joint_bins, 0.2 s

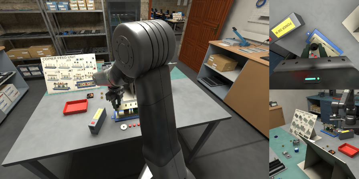R joints -70 30 88 0 62 161, 282 416 108, 0 0 -100, 100 -2 0, 31. Torso joints 419. Base. Camera -96 49 625, 67 42 -61, 53 -85 0

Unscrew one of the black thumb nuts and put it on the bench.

129 128 128 130 128 137 0 128 128 128 128
